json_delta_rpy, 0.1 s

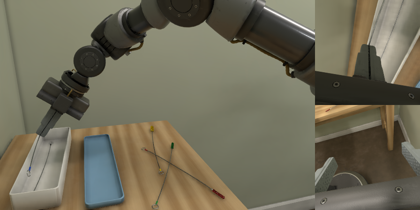R 454 -24 232, -2 82 -57, 100 0 -5, 110. L 413 855 107, 2 60 -80, -2 -80 -60, 1. Camera -212 743 349, 92 -26 -30, -28 -96 0

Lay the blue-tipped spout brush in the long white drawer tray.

{"left": {"position": {"x": 0.2, "y": -0.1, "z": -12.9}, "rotation": {"roll": -0.5, "pitch": 0.1, "yaw": 0.0}}}
